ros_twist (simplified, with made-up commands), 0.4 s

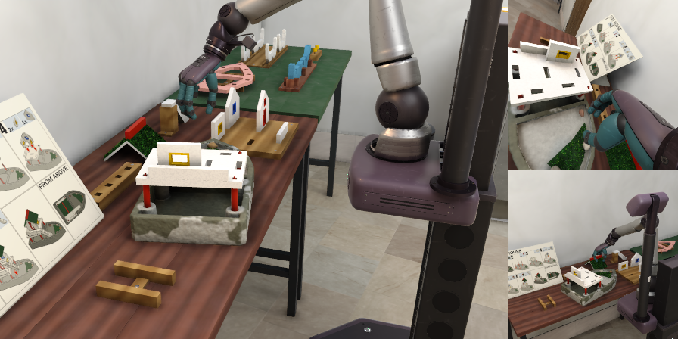R 530 42 194, -1 1 -100, 58 81 0, 34, tips 15 22 124, 24 71 125, 6 71 125, -10 40 66, -21 39 60. Camera 50 1208 635, 25 -87 -43, -96 -29 1

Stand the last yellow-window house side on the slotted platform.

twist: {linear: {x: 0.039, y: -0.198, z: -0.054}, angular: {x: -0.01, y: -0.01, z: -0.73}}
gripper: {position: 0.034}
thumb: {thumb_x: 0.000, thumb_y: 0.000, thumb_z: 0.000}
index: {index_x: 0.000, index_y: 0.000, index_z: 0.000}
middle: {middle_x: 0.000, middle_y: 0.000, middle_z: 0.000}
ring: {ring_x: 0.000, ring_y: 0.000, ring_z: 0.000}
little: {little_x: 0.000, little_y: 0.000, little_z: 0.000}
